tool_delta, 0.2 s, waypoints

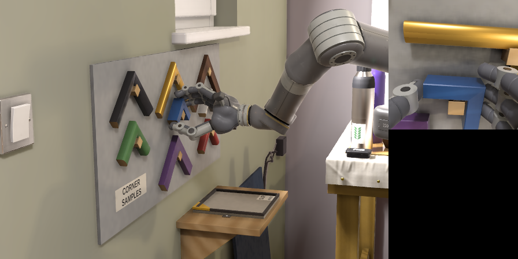R -42 279 1781, -94 -1 35, 25 -72 65, 74, tips 0 -48 176, 30 41 177, 0 49 178, -30 49 178. Camera 1517, 0 18 98, 100 2 0

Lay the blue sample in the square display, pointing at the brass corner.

R499501483500500500485t500512499i500500500m500491500r500491499
